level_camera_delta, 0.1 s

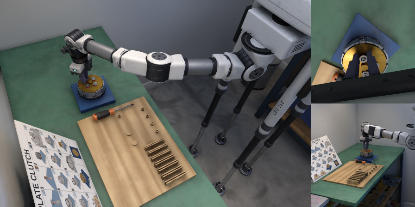R -276 829 789, 0 100 0, 26 0 96, 19. Base. Camera 933, 5 78 62, 100 -7 0

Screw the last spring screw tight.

R502500502500559500481 B500500500
